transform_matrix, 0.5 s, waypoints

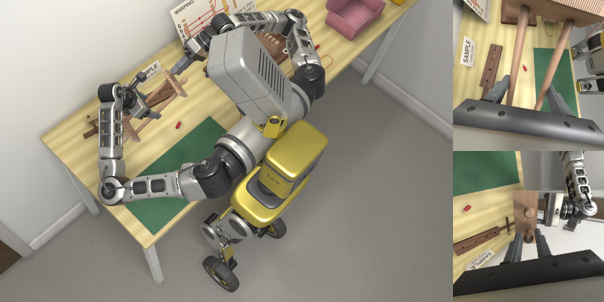R 418 -8 325, 22 79 -58, -9 60 79, 25. L 425 110 227, -15 -56 -82, -97 26 0, 72. Base. Camera -266 623 1557, 26 -38 -89, -74 -67 6
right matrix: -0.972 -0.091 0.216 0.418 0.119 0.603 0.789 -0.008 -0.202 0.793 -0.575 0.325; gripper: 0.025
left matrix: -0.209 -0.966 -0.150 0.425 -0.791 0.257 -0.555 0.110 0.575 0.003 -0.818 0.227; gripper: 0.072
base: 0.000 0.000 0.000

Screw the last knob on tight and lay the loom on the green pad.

right matrix: -0.827 0.520 0.213 0.417 0.458 0.404 0.792 -0.008 0.326 0.753 -0.572 0.325; gripper: 0.008
left matrix: -0.198 -0.969 -0.151 0.424 -0.794 0.249 -0.555 0.110 0.575 0.009 -0.818 0.228; gripper: 0.064
